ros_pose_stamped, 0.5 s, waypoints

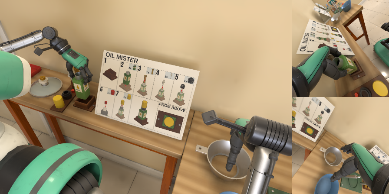R 352 -510 246, 0 0 -100, 100 0 0, 96, tips 15 -12 123, 21 106 124, 4 106 125, -13 107 122, -28 104 102. L 493 139 153, 0 0 -100, -9 100 0, 44, tips 17 -17 124, 24 -76 125, 6 -76 125, -11 -42 56, -22 -42 51. Base. Camera -27 -414 705, 67 30 -68, 43 -90 3
right_pose: {position: {x: 0.3525, y: -0.5101, z: 0.2455}, orientation: {x: -0.707, y: -0.707, z: 0.000, w: 0.000}}
right_gripper: {position: 0.0960}
right_thumb: {thumb_x: 0.0149, thumb_y: -0.0120, thumb_z: 0.1231}
right_index: {index_x: 0.0211, index_y: 0.1056, index_z: 0.1242}
right_middle: {middle_x: 0.0039, middle_y: 0.1063, middle_z: 0.1253}
right_ring: {ring_x: -0.0126, ring_y: 0.1067, ring_z: 0.1216}
right_little: {little_x: -0.0282, little_y: 0.1043, little_z: 0.1022}
left_pose: {position: {x: 0.4931, y: 0.1388, z: 0.1534}, orientation: {x: -0.043, y: 0.999, z: -0.001, w: 0.001}}
left_gripper: {position: 0.0441}
left_thumb: {thumb_x: 0.0169, thumb_y: -0.0168, thumb_z: 0.1243}
left_index: {index_x: 0.0240, index_y: -0.0760, index_z: 0.1253}
left_middle: {middle_x: 0.0065, middle_y: -0.0758, middle_z: 0.1247}
left_ring: {ring_x: -0.0105, ring_y: -0.0425, ring_z: 0.0560}
left_little: {little_x: -0.0220, little_y: -0.0417, little_z: 0.0506}
base: {forward: 0.0000, left: 0.0000, turn_left: 0.000}

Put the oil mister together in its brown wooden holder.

right_pose: {position: {x: 0.3525, y: -0.5102, z: 0.2455}, orientation: {x: -0.707, y: -0.707, z: 0.000, w: 0.000}}
left_pose: {position: {x: 0.4917, y: 0.1378, z: 0.1472}, orientation: {x: -0.036, y: 0.999, z: -0.002, w: -0.002}}
left_gripper: {position: 0.0292}
left_thumb: {thumb_x: 0.0189, thumb_y: -0.0459, thumb_z: 0.1173}
left_index: {index_x: 0.0224, index_y: -0.0603, index_z: 0.1222}
left_middle: {middle_x: 0.0060, middle_y: -0.0624, middle_z: 0.1208}
left_ring: {ring_x: -0.0108, ring_y: -0.0427, ring_z: 0.0558}
left_little: {little_x: -0.0216, little_y: -0.0417, little_z: 0.0505}
base: {forward: 0.0000, left: -0.0001, turn_left: 0.000}
